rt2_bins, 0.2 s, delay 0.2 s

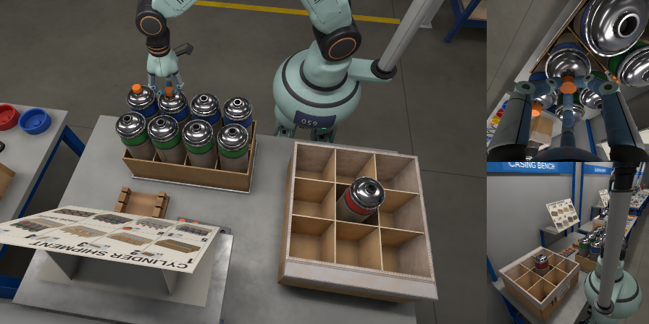R 182 -493 351, 5 -4 -100, 97 24 3, 20, tips 0 -17 146, 16 9 146, -15 9 146. Base. Camera 792 -156 1083, -47 -7 -88, -16 99 0

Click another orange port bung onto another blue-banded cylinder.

0 128 128 122 128 128 128 246 128 128 128 128 128 128 128 128 128 128 128 128
